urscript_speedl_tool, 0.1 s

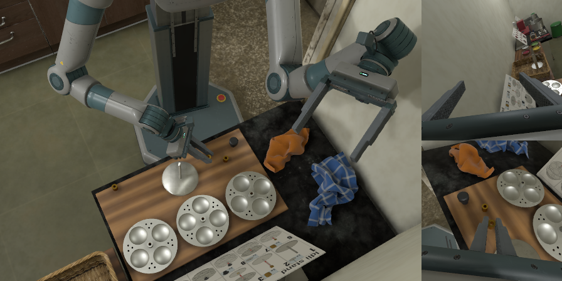R 48 1290 557, 64 76 -13, -19 0 -98, 17. L 267 756 368, -56 29 -77, -67 40 63, 128. Camera 1355, 4 90 43, 100 -4 0

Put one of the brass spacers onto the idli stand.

speedl(in_tool([0.059, 0.087, -0.199, -0.16, -0.01, 0.18]), a=5) # right
rq_move(255) # right
speedl(in_tool([0.000, 0.000, 0.000, 0.00, 0.00, 0.00]), a=5) # left
rq_move(0) # left
